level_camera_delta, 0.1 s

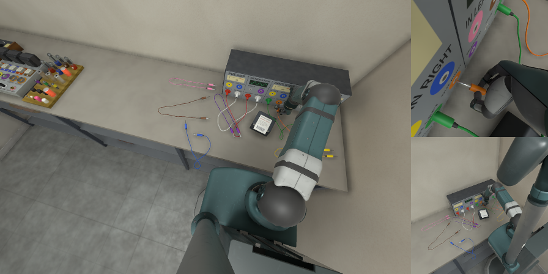R 479 878 593, -45 78 43, 77 59 -26, 2, tips 18 34 106, 19 58 107, 7 45 63. Base. Camera 1756, 0 91 41, 100 0 0

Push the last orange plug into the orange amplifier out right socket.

R502500505500500500498t501516492i502485491m500500500 B500500500
